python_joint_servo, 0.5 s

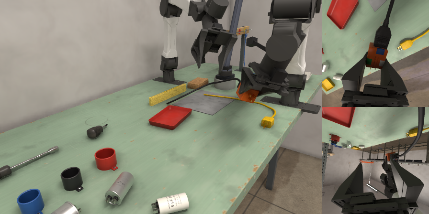R joints 65 9 99 21 112 -2, 314 97 174, 65 51 -57, -73 63 -26, 75. L joints -7 17 87 77 69 33, 376 256 133, 3 -36 -93, -65 70 -29, 40. Camera 998 487 360, -68 -62 -39, -66 75 -6
right.servo_j([1.141, 0.149, 1.724, 0.358, 1.957, -0.041])
right.gripper.move(0.075)
left.servo_j([-0.129, 0.296, 1.521, 1.344, 1.199, 0.584])
left.gripper.move(0.040)

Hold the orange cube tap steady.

right.servo_j([1.235, 0.318, 1.587, 0.204, 1.908, -0.298])
left.servo_j([-0.281, 0.137, 1.797, 1.131, 0.992, 0.811])
left.gripper.move(0.030)
